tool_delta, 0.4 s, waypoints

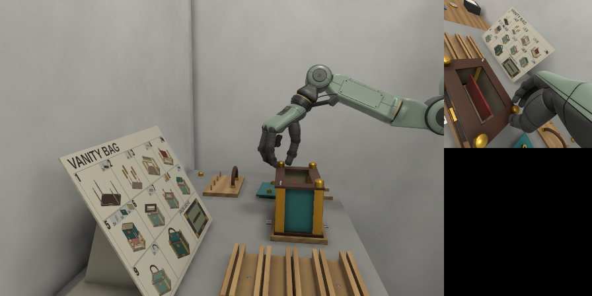R 170 217 966, 0 100 1, -96 1 -29, 27, tips 19 33 148, 31 79 149, 8 79 150, -13 49 80. Base. Camera 373, 0 18 98, 100 1 0

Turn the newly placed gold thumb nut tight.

R500500500499501428499t500500500i500500500m500500500r500500500 B500500500
